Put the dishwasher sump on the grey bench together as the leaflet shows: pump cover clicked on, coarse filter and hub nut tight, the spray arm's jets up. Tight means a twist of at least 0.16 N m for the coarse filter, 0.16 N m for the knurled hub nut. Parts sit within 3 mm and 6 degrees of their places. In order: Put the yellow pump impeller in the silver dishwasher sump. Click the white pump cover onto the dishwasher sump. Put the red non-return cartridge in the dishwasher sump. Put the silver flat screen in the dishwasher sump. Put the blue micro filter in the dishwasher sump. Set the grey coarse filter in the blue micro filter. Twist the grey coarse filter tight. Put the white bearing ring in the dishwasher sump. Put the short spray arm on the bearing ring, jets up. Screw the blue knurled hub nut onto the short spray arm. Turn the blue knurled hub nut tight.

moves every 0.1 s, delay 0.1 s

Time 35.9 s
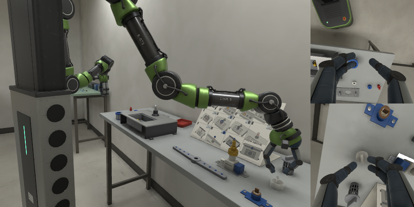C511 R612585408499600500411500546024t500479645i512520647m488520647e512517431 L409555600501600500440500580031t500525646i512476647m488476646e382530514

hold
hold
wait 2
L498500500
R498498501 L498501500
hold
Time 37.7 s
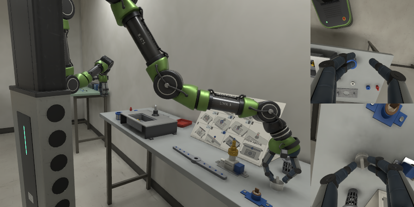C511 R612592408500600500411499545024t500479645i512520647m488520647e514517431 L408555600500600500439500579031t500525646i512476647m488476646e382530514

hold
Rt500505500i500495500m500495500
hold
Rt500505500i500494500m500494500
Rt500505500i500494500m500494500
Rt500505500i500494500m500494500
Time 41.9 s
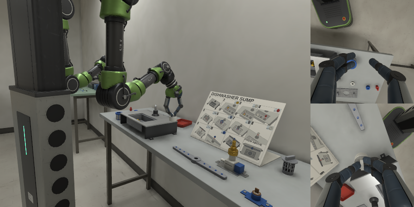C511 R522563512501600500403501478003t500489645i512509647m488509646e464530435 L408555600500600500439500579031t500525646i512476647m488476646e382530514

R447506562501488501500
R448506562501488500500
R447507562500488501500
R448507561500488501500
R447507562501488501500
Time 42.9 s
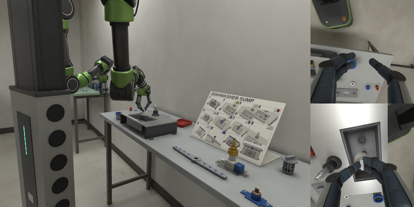C511 R482570558501600500414501449003t500489645i512509647m488509647e467527462 L408555600500600500439500579031t500525646i512476647m488476646e382530514

R475520528
R485518516501497501500
hold
hold
hold
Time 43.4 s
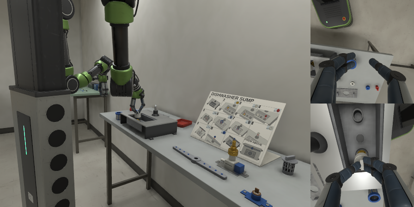C511 R474577568500600500418500443003t500489645i512509647m488509647e464524471 L407555600500600500439500579031t500525646i512476647m488476646e382530514

R500500499
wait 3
R501499498
R502500497
hold
hold
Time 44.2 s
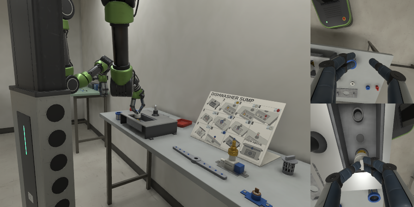C511 R474577568500600500418500443003t500489645i512509647m488509647e464524471 L407555600500600500439500579031t500525646i512476647m488476646e382530514

R500499499
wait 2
R500502499499500501500
R500506499497500502500
R500511499
R500514499498500502500
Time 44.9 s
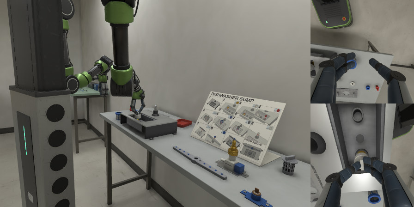C511 R474579568498600498418498443003t500489645i512509647m488509647e465524472 L407555600500600500439500579031t500525646i512476647m488476646e382530514

R500514499
R500513498
R500511499
R500509498
R500506499
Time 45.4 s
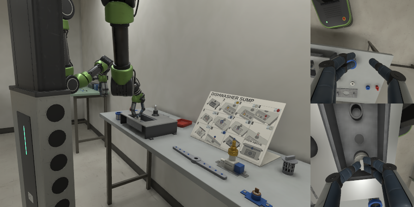C511 R474584568497600497418496443003t500489645i512509647m488509647e465524473 L407555600500600500439500579031t500525646i512476647m488476646e382530514

R500504499
hold
hold
hold
R500503499
R500505499
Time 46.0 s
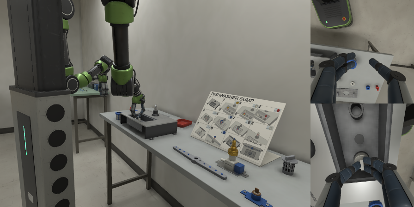C511 R474585568497600498418496443003t500489645i512509646m488509647e465524473 L407555600500600500439500579031t500525646i512476647m488476646e382530514

R500508498
R500510498
R500511498500500500500
R499511498
hold
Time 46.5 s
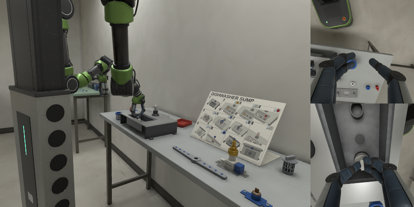C511 R474586568498600498418497443003t500490644i512510646m488510646e465524473 L407555600500600500439500579031t500525646i512476647m488476646e382529514

R499510498
R499506498
R499502498
R499500498
R499499498
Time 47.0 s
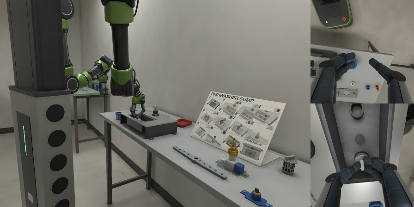C511 R474585568498600498418497443003t500490644i512510646m488510646e465524473 L408555600500600500439500579031t500525646i512476647m488476646e382530514

R499498498
R499497498
R499497499
R499496499
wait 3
Rt500505498i500496499m500496499
R500496499t500501500i500500499m500500499
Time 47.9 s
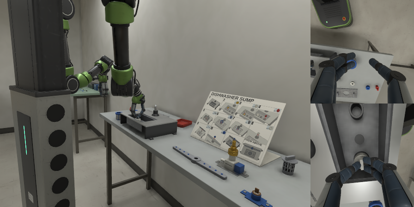C511 R474585568497600498418497443004t500489645i512509647m488509647e465524473 L408555600500600500439500579031t500525646i512476647m488476646e382530514

Rt500499500i500502500m500502500
Rt500497500i500503500m500503500
Rt500496499i500504500m500504500
Rt500494500i500507500m500507500
hold
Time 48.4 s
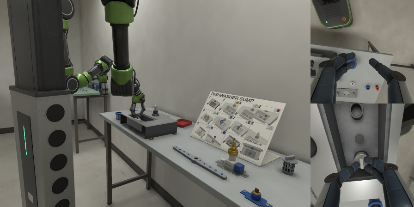C511 R474584568498600498418497443011t500485645i512513647m488513647e465524473 L407555600500600500439500579031t500525646i512476647m488476646e382530514

Rm500504500
R500495498 L500502503501501500500t500503500i500497500m500497500
R500484497 L501507513501505500500
R502473490502506502500 L501514526500509500500m500497500
R505465476506518506500 L502521541500514500500
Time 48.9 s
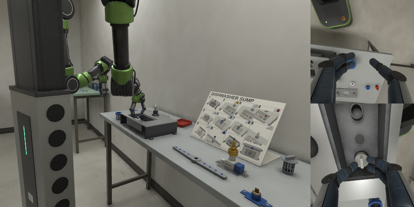C511 R474581568497600498418497443020t500481646i512518647m488518647e465524472 L408557603500600500441500581036t500527646i512474647m488474646e383529515

R510467460510531511500 L502528554500519500500
R515476448514543515500 L503533562501522500500
R519486443516551518500 L502535567501524500500
R523494444516556520500 L502536569501524499500
R525498448516558521500 L502535568501524499500
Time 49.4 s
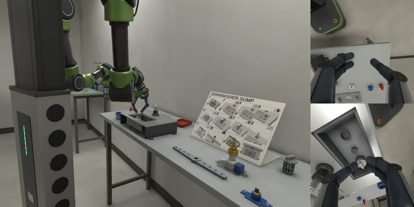C511 R478572554485598516402488481020t500481646i512518647m488518647e467528456 L408568623500600499462501593037t500528646i512473647m488473646e386527527

R528500453515559521500 L502533564502522499500
R530500457514560520500 L502529555502519499500
R533499460513560519500 L501522544502515500500
R535499461512560519500 L500515530502511500500
R537499462511560518500 L500507516
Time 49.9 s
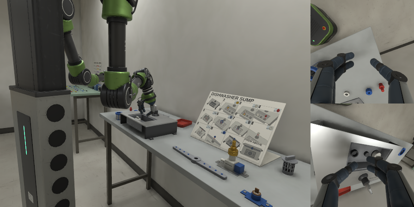C511 R491571535488584553432455557020t500481646i512518647m488518647e464529431 L409582649500600499492501600037t500528646i512473647m488473646e389519549

R539499462511561518500 L500503506
R540499463510561518500 L500500501
R541499462510561518500
R542499461509561517500
R541499460509561517500
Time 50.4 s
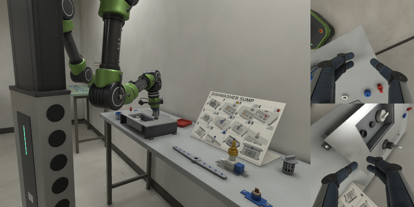C511 R508570520518576563508435576020t500481646i512518647m488518647e457528424 L409583652500600500496500600037t500528646i512473647m488473646e389519551

R540498458508561517500
R538498457508561518500
R536497455508561518500
R534496454508561518500
R532494454509561518500
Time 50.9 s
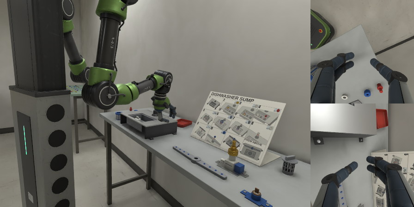C511 R524570505544578545570439537020t500481646i512518647m488518647e452528425 L409583652500600500496500600037t500528646i512473647m488473646e389519551

R530492454509561519500
R528489453509561519500
R526486453510561519500
R523483453510561519500
R520480453510561519500
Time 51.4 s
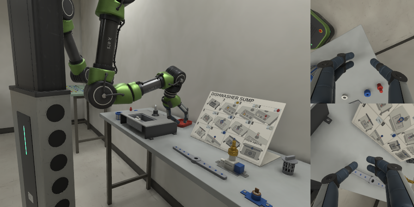C511 R537566486547587514583461460020t500481646i512518647m488518647e451528431 L409583652500600500496500600037t500528646i512473647m488473646e389519551

R516477454511560519500
R513475455511560519500
R509472457511560519500
R505472460511559519500
R501472465510555517500
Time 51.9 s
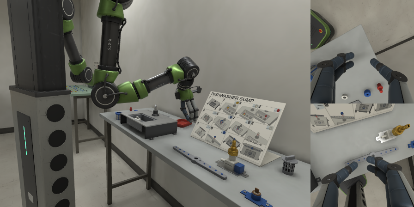C511 R544556466521598495521491403020t500481646i512518647m488518647e456529438 L409583652500600500496500600037t500528646i512473647m488473646e389519551

R497476472509547515500
R496480480507537511500
R496486487505526508500
R497492492
R498497496501507502500
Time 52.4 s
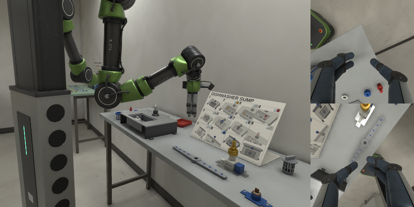C511 R543548457501600500465500406020t500481646i512518647m488518647e458530440 L409583652500600500496500600037t500528646i512473647m488473646e389519551

R499499498
hold
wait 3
L500499499
R499500499 L501498498
hold
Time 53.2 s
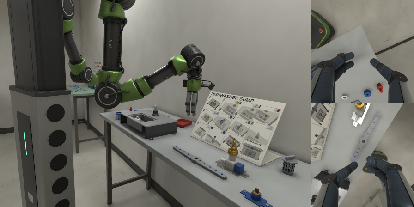C511 R542548456500600500462500408020t500481646i512518647m488518647e458529440 L409583652500600500496500600037t500528646i512473647m488473646e389519551

hold
hold
hold
B502499500
B510497500
B521493500
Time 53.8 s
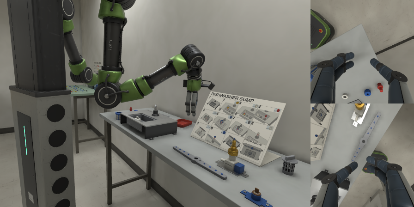C511 R543547457500600500462500408020t500481646i512518647m488518647e459529441 L410583652500600501496499600037t500528646i512473647m488473646e391519551

L502501501 B533489500
B542486500
B548485500
B551484500
B551483499
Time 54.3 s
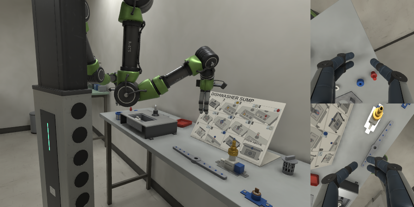C511 R564548471500600500462500408020t500481646i512518647m488518647e479530454 L431583667500600500496500600037t500528646i512473647m488473646e410519565

B547484499
B541487500
B533490500
B522493500
B510497500
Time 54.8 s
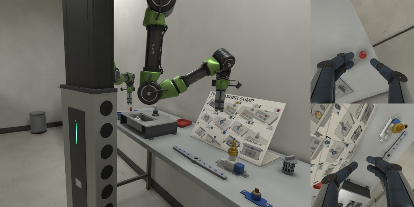C511 R582548483500600500462500408020t500481646i512518647m488518647e496529466 L449583679500600500496500600037t500528646i512473647m488473646e428519576

hold
hold
hold
hold
hold
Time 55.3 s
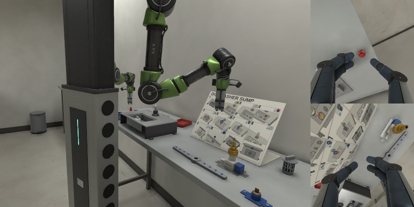C511 R581547482500600500462500408020t500481646i512518647m488518647e497529466 L448583678500600501496499600037t500528646i512473647m488473646e428519577

hold
hold
hold
hold
hold
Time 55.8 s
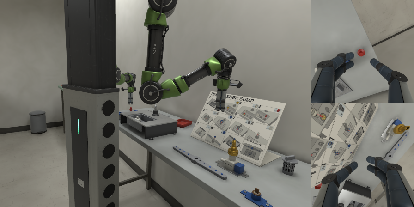C511 R581548483500600500462500408020t500481646i512518647m488518647e497529466 L448583679500600501496500600037t500528646i512473647m488473646e428519577

hold
hold
hold
L501510498
L502521497
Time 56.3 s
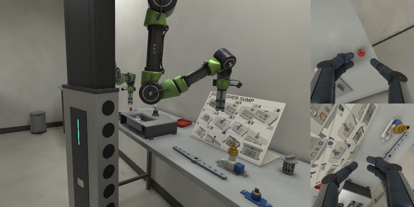C511 R581548483500600500462500408020t500481646i512518647m488518647e497529466 L449584679500600501496499600037t500528646i512473647m488473646e428519577

L502529497
L501529498
L500526499500500500500
L500521499
L500513498
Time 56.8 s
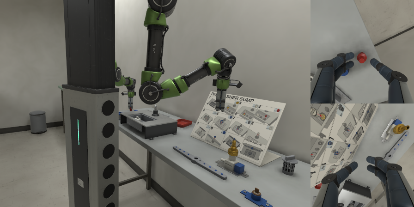C511 R581548483500600500462500408020t500481646i512518647m488518647e497529466 L449595678500600500496500600037t500528646i512473647m488473646e429517579

hold
hold
L499500499
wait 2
Lt500494500i500505500m500505500
hold
